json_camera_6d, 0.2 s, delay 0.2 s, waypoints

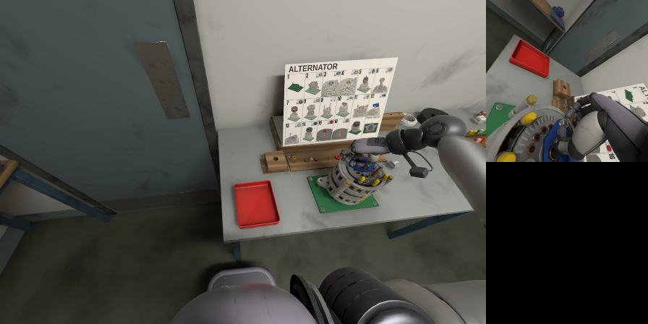R 337 6 544, 0 58 81, -86 -41 30, 9, tips 14 24 90, 15 55 92, 5 37 62, -8 34 55. Base. Head -6 54. Camera 613, 0 -58 -81
{"arm": {"position": [0.337, 0.006, 0.544], "rotation": [-0.506, 0.703, -0.500, -0.863, -0.410, 0.296], "gripper": 0.009, "thumb": [0.014, 0.024, 0.090], "index": [0.015, 0.055, 0.092], "middle": [0.005, 0.037, 0.062], "ring": [-0.008, 0.034, 0.055]}, "base": [0.000, 0.000, 0.000], "head": [-0.098, 0.949]}

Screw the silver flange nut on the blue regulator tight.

{"arm": {"position": [0.337, 0.006, 0.544], "rotation": [-0.459, 0.724, -0.515, -0.888, -0.372, 0.268], "gripper": 0.005, "thumb": [0.014, 0.024, 0.090], "index": [0.016, 0.047, 0.092], "middle": [0.005, 0.037, 0.062], "ring": [-0.008, 0.034, 0.055]}, "base": [0.000, -0.001, 0.000], "head": [-0.082, 0.937]}
